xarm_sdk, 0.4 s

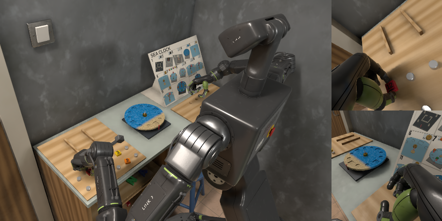R 374 -345 96, -20 61 -77, 91 40 9, 13, tips 17 27 107, 17 67 108, 6 43 74, -10 40 66, -21 39 60. L 432 296 25, 1 -1 -100, -100 -2 0, 9, tips 15 -29 124, 16 -61 125, 7 -44 72, -10 -40 64, -21 -39 58. Base. Camera -164 679 864, 45 -65 -61, -77 -63 9
right.set_servo_cartesian([374.2, -344.6, 95.8, 173.5, -39.6, 117.9])
right.set_gripper_position(115)
right.move_thumb(16.9, 27.1, 106.5)
right.move_index(17.3, 66.8, 108.0)
right.move_middle(6.5, 43.4, 74.4)
right.move_ring(-9.9, 40.1, 66.1)
right.move_little(-21.5, 38.7, 59.9)
left.set_servo_cartesian([432.3, 296.2, 24.6, -179.7, -0.4, -88.8])
left.set_gripper_position(77)
left.move_thumb(15.2, -28.7, 124.3)
left.move_index(15.6, -61.1, 125.1)
left.move_middle(6.7, -43.7, 72.4)
left.move_ring(-9.9, -40.5, 64.4)
left.move_little(-21.3, -39.5, 58.0)
base.move(0.0, 0.0, 0.0)

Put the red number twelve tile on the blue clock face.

right.set_servo_cartesian([373.9, -344.3, 96.0, 173.6, -39.6, 117.8])
right.set_gripper_position(121)
right.move_thumb(17.0, 26.9, 106.6)
right.move_index(18.1, 66.5, 107.9)
right.move_middle(5.7, 43.8, 74.0)
right.move_ring(-10.0, 40.1, 65.9)
right.move_little(-21.2, 38.6, 60.0)
left.set_servo_cartesian([439.2, 278.3, 63.9, -179.7, -0.4, -88.8])
left.set_gripper_position(0)
left.move_thumb(15.9, -42.4, 120.7)
left.move_index(17.3, -49.4, 121.2)
left.move_middle(6.8, -43.7, 68.5)
left.move_ring(-9.8, -40.4, 60.1)
left.move_little(-20.9, -39.5, 54.5)
base.move(-0.1, 0.0, 0.0)
